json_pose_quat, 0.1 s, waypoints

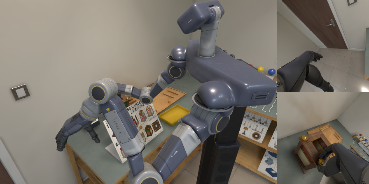R 486 -491 211, 0 0 -100, -55 -84 0, 22, tips 15 28 125, 23 64 125, 6 65 125, -10 43 56, -22 42 51. L 535 210 504, 0 0 -100, -100 0 0, 96, tips 15 12 123, 21 -106 124, 4 -106 125, -13 -107 122, -28 -104 102. Base. Camera 338 689 963, -3 -87 -49, -100 6 -4
{"right": {"position": [0.486, -0.491, 0.211], "rotation": [0.000, 0.958, -0.285, -0.001], "gripper": 0.022, "thumb": [0.015, 0.028, 0.125], "index": [0.023, 0.064, 0.125], "middle": [0.006, 0.065, 0.125], "ring": [-0.010, 0.043, 0.056], "little": [-0.022, 0.042, 0.051]}, "left": {"position": [0.535, 0.210, 0.504], "rotation": [0.001, 0.707, -0.707, -0.001], "gripper": 0.096, "thumb": [0.015, 0.012, 0.123], "index": [0.021, -0.106, 0.124], "middle": [0.004, -0.106, 0.125], "ring": [-0.013, -0.107, 0.122], "little": [-0.028, -0.104, 0.102]}, "base": [0.000, 0.000, 0.000]}

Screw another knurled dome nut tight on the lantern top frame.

{"right": {"position": [0.485, -0.491, 0.211], "rotation": [0.000, 0.976, -0.216, -0.001], "gripper": 0.026, "thumb": [0.015, 0.027, 0.124], "index": [0.023, 0.067, 0.125], "middle": [0.006, 0.068, 0.125], "ring": [-0.011, 0.043, 0.056], "little": [-0.021, 0.041, 0.052]}, "left": {"rotation": [0.000, 0.707, -0.707, 0.000]}}
